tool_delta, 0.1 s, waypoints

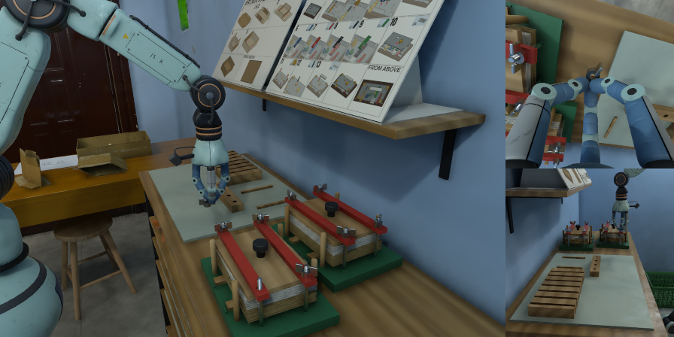R -114 366 799, -3 100 -1, -13 1 99, 1, tips 0 -10 146, 7 5 144, -6 5 145. Base. Camera 513, -1 35 94, 100 4 0

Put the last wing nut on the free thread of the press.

R481430476500500476499t500513493i489490492m508491494 B500500500
